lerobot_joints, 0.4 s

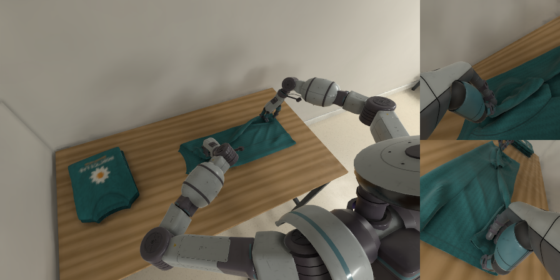R joints 102 43 -90 69 110 -66 -70, 814 -275 27, 0 -16 -99, 3 99 -16, 36, tips 22 30 153, 30 85 154, 5 86 154. L joints 68 53 -58 124 19 -82 72, 682 216 67, 15 3 -99, -97 -19 -16, 0, tips 22 -55 152, 31 -69 156, 6 -62 154. Torso joints 449. Base. Camera 99 501 1080, 53 -26 -81, -40 -92 3
{"right_j1.pos": 102.3, "right_j2.pos": 43.5, "right_j3.pos": -89.7, "right_j4.pos": 69.3, "right_j5.pos": 110.4, "right_j6.pos": -66.0, "right_j7.pos": -70.2, "right_grip.pos": 30, "right_thumb_x.pos": 21.6, "right_thumb_y.pos": 29.8, "right_thumb_z.pos": 153.2, "right_index_x.pos": 30.0, "right_index_y.pos": 85.4, "right_index_z.pos": 153.7, "right_middle_x.pos": 5.3, "right_middle_y.pos": 86.1, "right_middle_z.pos": 154.1, "left_j1.pos": 67.7, "left_j2.pos": 53.2, "left_j3.pos": -57.8, "left_j4.pos": 123.7, "left_j5.pos": 18.9, "left_j6.pos": -82.0, "left_j7.pos": 72.3, "left_grip.pos": 0, "left_thumb_x.pos": 21.8, "left_thumb_y.pos": -55.1, "left_thumb_z.pos": 151.6, "left_index_x.pos": 31.3, "left_index_y.pos": -69.2, "left_index_z.pos": 155.8, "left_middle_x.pos": 5.7, "left_middle_y.pos": -62.2, "left_middle_z.pos": 153.7, "t1.pos": 449.4, "forward.pos": 0.0, "left.pos": 0.0, "turn_left.pos": 0.0}

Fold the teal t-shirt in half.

{"right_j1.pos": 102.3, "right_j2.pos": 43.0, "right_j3.pos": -89.6, "right_j4.pos": 68.5, "right_j5.pos": 110.3, "right_j6.pos": -66.2, "right_j7.pos": -70.4, "right_grip.pos": 30, "right_thumb_x.pos": 21.8, "right_thumb_y.pos": 30.2, "right_thumb_z.pos": 153.3, "right_index_x.pos": 29.0, "right_index_y.pos": 86.5, "right_index_z.pos": 154.7, "right_middle_x.pos": 5.2, "right_middle_y.pos": 86.9, "right_middle_z.pos": 154.4, "left_j1.pos": 66.5, "left_j2.pos": 52.4, "left_j3.pos": -58.0, "left_j4.pos": 122.8, "left_j5.pos": 17.7, "left_j6.pos": -82.3, "left_j7.pos": 73.5, "left_grip.pos": 0, "left_thumb_x.pos": 22.9, "left_thumb_y.pos": -65.6, "left_thumb_z.pos": 147.2, "left_index_x.pos": 29.0, "left_index_y.pos": -55.4, "left_index_z.pos": 150.9, "left_middle_x.pos": 6.4, "left_middle_y.pos": -58.2, "left_middle_z.pos": 151.5, "t1.pos": 449.2, "forward.pos": 0.0, "left.pos": -0.1, "turn_left.pos": 0.0}
